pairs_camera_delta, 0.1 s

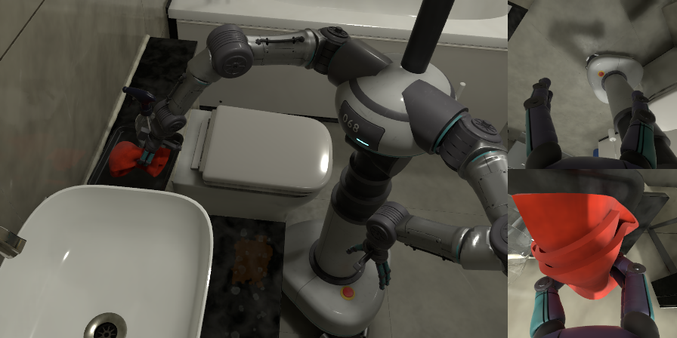R -286 -30 1174, -53 55 65, 3 78 -63, 17, tips 0 -16 94, 8 13 95, -8 12 97. L 240 208 968, -4 64 77, -64 -61 47, 83, tips 0 50 96, 8 -49 97, -8 -49 97. Camera 1609, 4 -64 -77

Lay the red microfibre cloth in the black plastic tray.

R: position x=-24 y=+14 z=+29 rotation rx=-0.4 ry=+1.6 rz=+2.5 grip=-15 thumb thumb_x=+0 thumb_y=+27 thumb_z=-16 index index_x=+0 index_y=-20 index_z=-11 middle middle_x=+0 middle_y=-27 middle_z=-16 | L: position x=+0 y=+0 z=+0
